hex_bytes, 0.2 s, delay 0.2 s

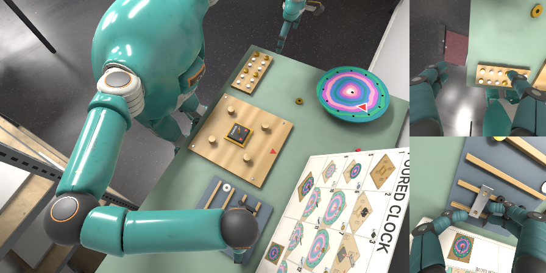R 21 710 34, 2 100 0, 5 -1 100, 32, tips 0 -25 129, 12 24 131, -12 24 131. L 217 621 653, 0 100 0, -47 0 -88, 110, tips 0 64 146, 12 -63 147, -12 -63 146. Base. Camera 1594, -9 90 42, 100 10 0

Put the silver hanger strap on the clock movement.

7FB7F88047ED8059ABBDF800800800800800800800800800800800800800800800207800800800800800800800800800800800800
